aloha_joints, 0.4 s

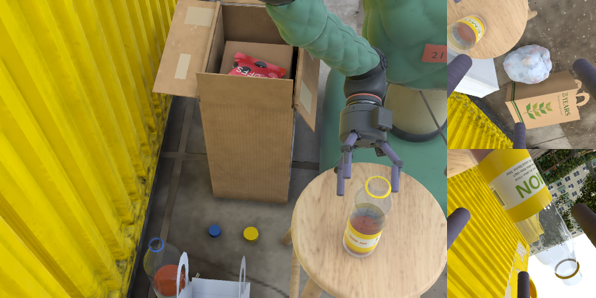R joints 32 47 59 98 -27 -100 -31, 442 -183 559, 98 -1 -21, 0 100 0, 102. L joints -25 47 8 83 -23 53 40, 553 -55 730, 0 0 -100, 0 100 0, 102. Torso joints 11. Camera 947 -302 1443, -53 -12 -84, -13 99 -6
[-0.432, 0.828, 0.140, 1.440, -0.402, 0.925, 0.706, 1.00, 0.553, 0.814, 1.033, 1.707, -0.475, -1.747, -0.547, 1.00, 0.011]

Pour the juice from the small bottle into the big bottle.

[-0.433, 0.827, 0.140, 1.441, -0.402, 0.925, 0.706, 1.00, 0.446, 0.838, 0.958, 1.627, -0.369, -1.638, -0.461, 1.00, 0.011]
